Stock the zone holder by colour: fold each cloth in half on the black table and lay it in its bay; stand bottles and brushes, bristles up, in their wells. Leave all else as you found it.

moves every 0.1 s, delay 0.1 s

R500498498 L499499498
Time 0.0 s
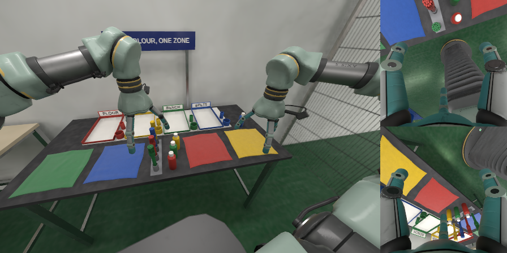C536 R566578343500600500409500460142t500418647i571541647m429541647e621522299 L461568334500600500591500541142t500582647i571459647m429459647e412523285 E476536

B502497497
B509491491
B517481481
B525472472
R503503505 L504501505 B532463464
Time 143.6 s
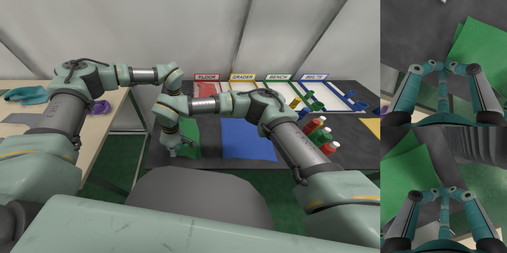C552 R483627313500600491414495449000t500491645i504501642m495506643e553566317 L482627369500600508587504451002t500511645i506496643m495494642e423553329 E508552

R488515499 L488515499
R490514499 L489513499
R492511498i487495492 L491511498
R494509498t500499502i503504504m496500503 L494508498
R496505499t500501502i501503504m498499503 L497505498
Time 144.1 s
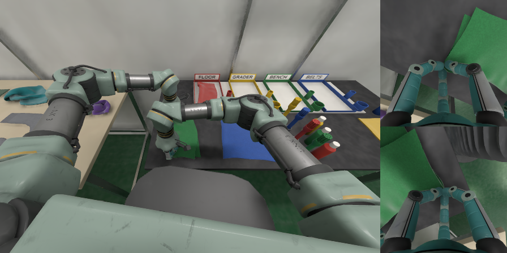C552 R479633312500600491414495449000t500491645i505501643m495505643e548570316 L478634368500600508587504451002t500511645i506496643m495494642e420556328 E508552

Rt500502501i500502503
Rt500505500i497499501m502498501 L500500499
Rt500506500i496498500m504497500
Ri495497500m505497500
Rt500507499i494496499m506496499
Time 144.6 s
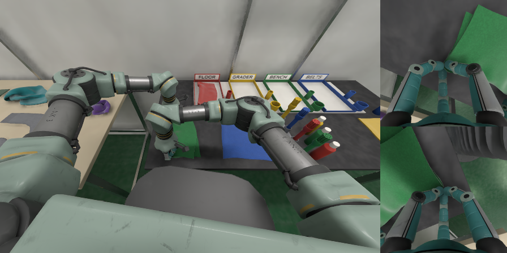C552 R478635313500600491414495449000t500493648i506504648m492505648e548571316 L477635369500600508587504451002t500511645i506496643m495494642e419557328 E508552

Rt500496498i504502498m497501498
R501498499m497501498
R501497499m498501498 Lt500490495i490506494m508507494
R501495499t500494500i505503500m495503500 L501498499t500496498i496503499m502504499
R501495498t500493500i506503500m494504500 L501498500t500505501i507497503m492498503
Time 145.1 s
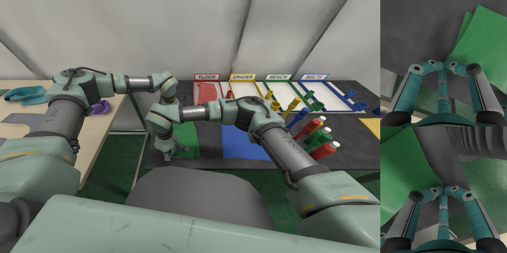C552 R478634313500600491414495449006t500489646i509506646m491505646e548570316 L477635369500600508587504451002t500511645i506496643m495494643e419557328 E508552

R502494498t500493500i506503500m494504500 Lt500507502i510495504m489496504
R502494498t500494500i506503500m494503500 L501498500t500511501i514492503m485494503
R502493498t500495500i506503500m495503500 L501497500t500508501i509495502m490495502
R502493498t500493500i507504500m494504500 Lt500507500i507496500m493496500
R502493498m495503500 L501497500t500505500i504498500m496498500
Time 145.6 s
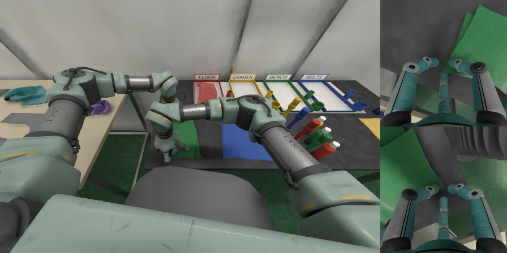C552 R478633312500600491414495449025t500479647i518510646m482510646e548569316 L477635369500600508587504451029t500522646i519489647m480489647e420556328 E508552

R502493498t500495500i505503500m495503500 L501495500t500505500i504498500m497498500
R503492497 L502493500
R504491497t500497500i503502500m497502500 L503489500t500503500i503498500m497498500
R505491496 L504485500
R506491496t500497500i503502500m497501500 L504483499t500503500i503498500m497498500
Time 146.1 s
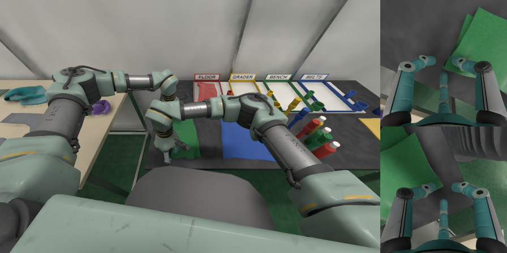C552 R479630312500600491414495449039t500472647i524514646m476514646e550567316 L478633369500600508587504451040t500528646i524486647m476486646e420555328 E508552

R505492496m498501500 L504484499i502499500m498499500
R504493497 L503487499
hold
L502495499
hold
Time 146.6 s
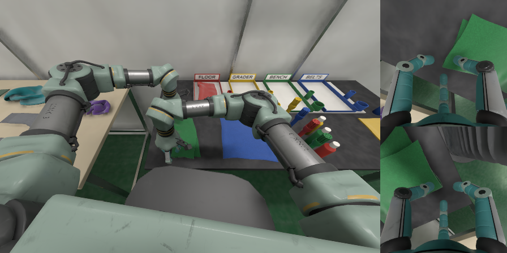C552 R480628311500600491414495449044t500470647i526515646m474515646e551566317 L479628370500600508587504451045t500531646i526485647m474485646e420552328 E508552

hold
hold
R500502499 L500502498500499500500
R498506499500500499500 L499505498500498499500
R497509499 L498509497500497499500
R496511500501500498500 L497511497500497498500
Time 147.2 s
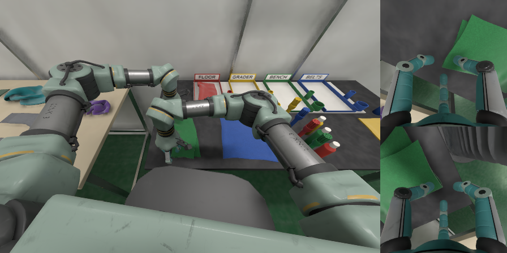C552 R480629311500600491414496449045t500470647i526515646m474515646e549567316 L478629370500600508588504452045t500531646i526485647m474485646e420553328 E508552

R496512500501500498500 L497512496500497498500
R496513499501500498500 L497513496500497498500
R497512500 L497512496500497499500
R497511499501500499500 L497510497500497499500
R498508500501500498500 L498508497500497499500
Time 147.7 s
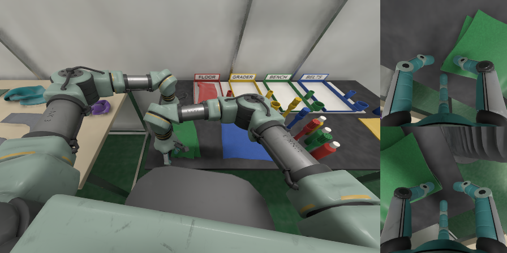C552 R478634311503600492414498449045t500470647i526515646m474515646e547570316 L477634369502600508590502456045t500531646i526485647m474485646e418557327 E508552

R499505499 L498506498500497498500
R500503499 L498503498t500499500
R501502499 L497501498
R503501499 L497501499
R505501500 L496501499
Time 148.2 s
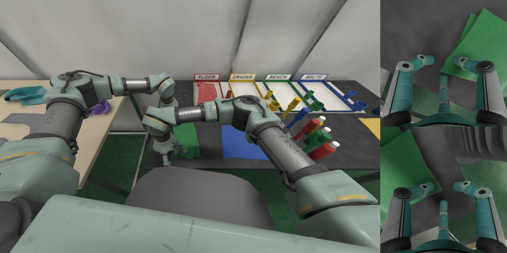C552 R478636312505600493414500449045t500470646i526515646m474515646e545570316 L476636369504600508591500459045t500531646i526485647m474485646e416559327 E508552

R507501499 L496501499t500498500
R508501499 L496500498
R510501498 L496500498
R511501498t500496502 L496501498t500496500
R511500499t500495502 L496501499
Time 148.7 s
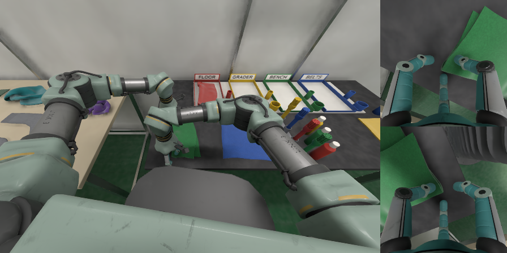C552 R480636312504600493414500449042t500474645i526515646m474515646e548570316 L475636368505600508591499459046t500532647i526485647m474485646e415559326 E508552

R511500499t500494502 L496501499t500495499
R511500499t500493502 L496501499
R511501499t500492502 L496501499t500494499
R510501499t500491503
R509501499t500491503 Lt500495499
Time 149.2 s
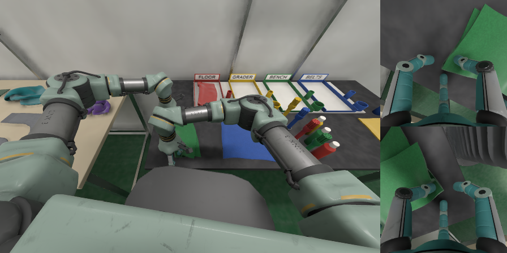C552 R483636312504600493414500449043t500473646i526515646m474515646e551570316 L474636369505600508591499459045t500531647i526485647m474485646e415559326 E508552

Rt500491503 L498501499
hold
Rt500491502
Lt500496499
R504501500t500490502
Lt500497499
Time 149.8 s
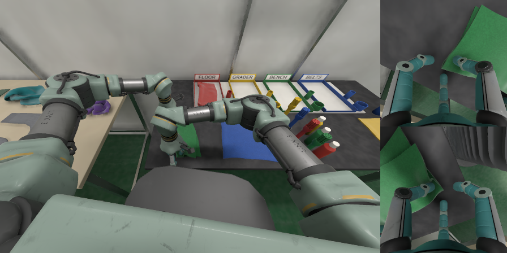C552 R484636312504600493414500449044t500471646i526515646m474515646e552570316 L474636369505600508591499459044t500529647i526485647m474485646e415559326 E508552

Rt500496501 Li499501500m501500500
R504502500t500505499i494496498m506496498 L499502499t500495498i494503498m505503498
R504503501t500503500i497498500m503498500 L499502498t500500501i496502500m503502500
R504503501t500503501i497498501 L500502498t500495499i495503498m505503498
R503502500t500502500i497498500m503498500 L501502497t500489497i489507496m511506496
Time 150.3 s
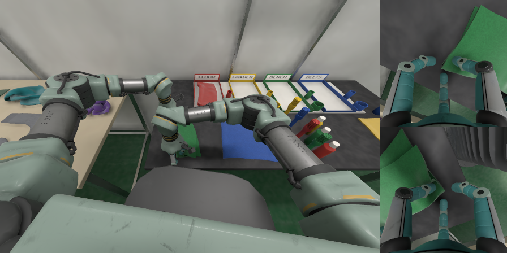C552 R485636312504600493414500449037t500474646i523513646m477513646e552570316 L474636368504600508591499459037t500528646i522487646m477487646e414559326 E508552

R504502500t500509497i487493495m513493495 L502502497t500495500i499501501m502501501
R504502500t500503501i496498500m504498500 L502502497t500495499i496502499m503502500
R504502500t500497501i501501501m499501501 L502502498t500503501i502498503m498499503
R503501500t500501500i498499500m501499500 L502502498t500497499i497502499m503502499
R503502500t500500501i499499501m501500501 L503502497t500490497i488507495m512507495
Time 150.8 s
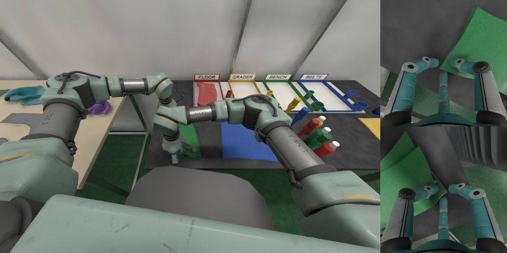C552 R486636313505600493414500449026t500479644i518510646m482510645e553570317 L475636368504600508591499459027t500523645i517490646m482490646e415559326 E508552

R504502501t500500502i498499501m502499501 Lt500482493i479513487m521512487
R504501501t500500502i499499501m501499501 L503501497t500481491i479512486m521512486
R504502501t500501502i497498501m503498501 L502501498t500485493i485509490m516509490
R505502501t500501502 L504500498t500488494i485507491
R505502501t500501502i496498500m504498500 L504500498
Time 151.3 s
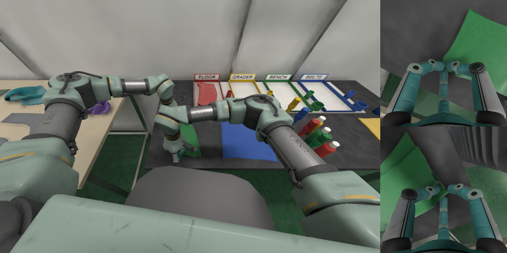C552 R487636314505600493414500449018t500483645i514508647m485509647e554569317 L476637367504600508591500459003t500513642i506497640m492496641e416559327 E508552

R505502501t500502502i496498500m504498500 L505500497t500488494m516508490
R505502501t500502502i495497500m505497500 L505500497t500488494i485508490
Rt500502501 L505500497m516509489
R504503501t500503501i495497500m502498499 L505500498t500488494
R505503501t500504501i494496499 L505500497i484509490
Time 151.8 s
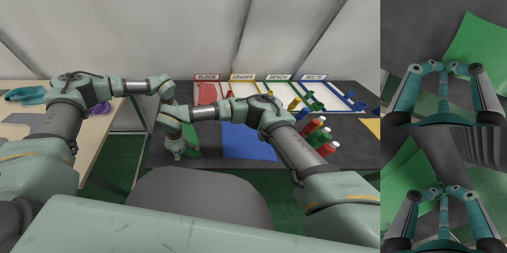C552 R489636314504600493414500449011t500488646i510507648m487509649e556569317 L477637367504600508591500459003t500511642i506496641m492495642e417559327 E508552

R505504501t500499500i493496498 L506500497t500488494m517510489
Rt500498500i494496498
R504504500t500508496i486490491m514490492 Lt500487493i484510489
Rt500515492i478485483m524484484 Li483510489m518511488
Rt500520488i472482476m530481478
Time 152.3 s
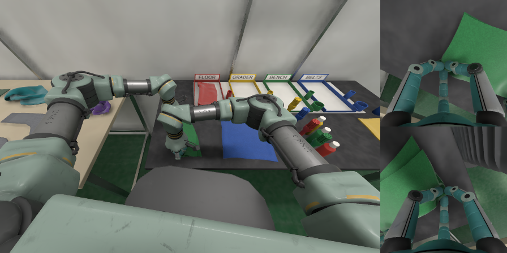C552 R489636315504600493414500449004t500492645i506505647m489509647e557569317 L478637367504600508591500459002t500511643i506496642m492495642e417559327 E508552

Rt500518489 Li483510488
Ri477486481 Lt500486493m518511487
Rm526483480 Lt500486492
Li482510488
R503501499 L503500499t500486492
R503498499 L503497499
R503495499 L504494498i482511487m519511487
R503492499 L505491498
R502489499 L505488498
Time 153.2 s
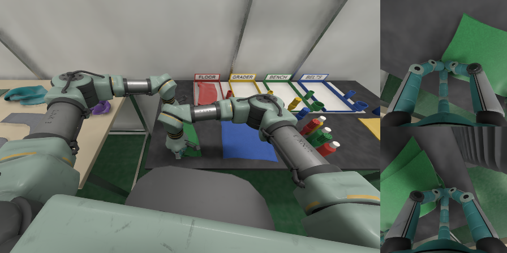C552 R490636315504600493414500449000t500494644i503503645m491508646e557569317 L478636366504600508591500459002t500511644i506497642m492495643e418558327 E508552

R501488499 L504487499t500485491m519511486
R501488499 L503487499
R500489499m519487485 L503489499
L503492499
R501495499i476486479 L502495499
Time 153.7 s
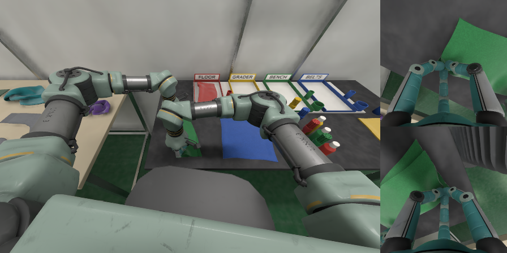C552 R490632315504600493414500449000t500493644i505502646m496505644e557566317 L479632366504600508591500459002t500512644i506497642m493496643e418556327 E508552

Rt500500502i496498500m499498503
hold
Rt500502501i495498500m500498502
Rt500504498i493497496m504497497
Rt500505497m506496496
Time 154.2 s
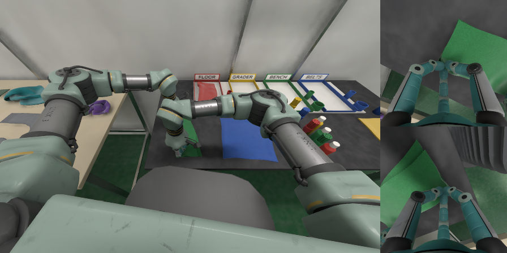C552 R490631315504600493414500449000t500492647i505503648m493504647e557566317 L480631366504600508591500459002t500512644i506497642m493496643e418556327 E508552

Rt500505498
hold
R500499498t500503499i495497497m505497498
Rt500502499i498499498m503498499
R499499497t500493499i507504498m495503499
R498499496t500497500i503502499m498501500
R498499496t500493500i507504499m494504500
R498499496t500497500i503501500m497502500
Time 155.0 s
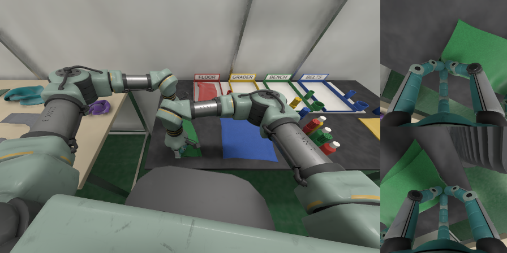C552 R489631314504600493414500449008t500488647i510506647m490506647e556566317 L480631366504600508591500459002t500512644i506497642m493496643e418556327 E508552

R498499496t500491500i509505500m491505500
R498500495t500496500i503502500m497502500
R498500495t500492500i508505500m492504500
R498500496t500497500i502501500m498501500
R498500496t500492500i508505500m492505500
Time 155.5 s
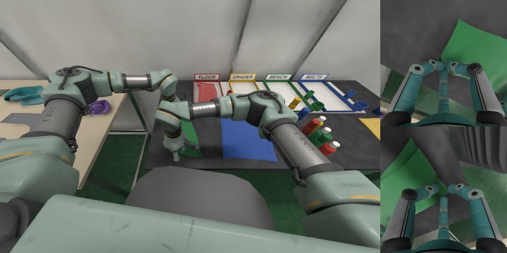C552 R488631313504600493414500449027t500478647i518511647m482510646e555566317 L480631366504600508591500459002t500512644i506497642m493496643e418556327 E508552

R498500496t500497500i503501500m498501500
R498501497t500492500i508505500m492505500
R499501497t500497500i502501500m498501500
R499501498t500492500i508505500m492505500
R500501498t500491500i508505500m491505500
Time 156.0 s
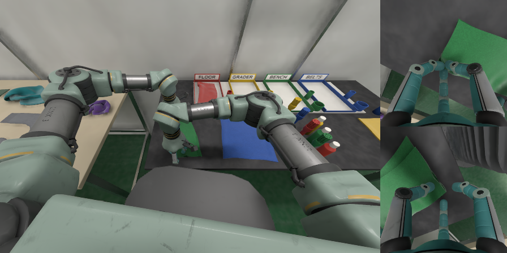C552 R487632312504600493414500449042t500470647i525514647m475514647e554567317 L480631366504600508591500459002t500512644i506497642m493496643e418556327 E508552

R500502498
R501503498t500496500
R501505499i502501500
R501507499
R501507499
